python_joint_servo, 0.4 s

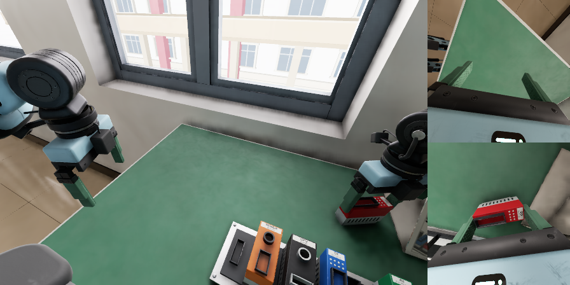R joints 126 31 -92 81 -87 90 21, 599 -181 65, 0 1 -100, 48 -87 -1, 95. L joints -20 99 70 131 106 -98 -18, 365 359 143, 1 -1 -100, 93 36 0, 110. Torso joints 321. Base. Camera 220 37 435, 73 34 -60, 42 -91 0
right.servo_j([2.204, 0.540, -1.609, 1.408, -1.510, 1.572, 0.362])
right.gripper.move(0.095)
left.servo_j([-0.341, 1.735, 1.218, 2.287, 1.843, -1.716, -0.322])
left.gripper.move(0.110)
torso.move(0.321)
base.move(0.000, 0.000, 0.000)

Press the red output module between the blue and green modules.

right.servo_j([2.256, 0.538, -1.581, 1.407, -1.476, 1.633, 0.366])
right.gripper.move(0.086)
left.servo_j([-0.341, 1.734, 1.218, 2.288, 1.843, -1.716, -0.322])
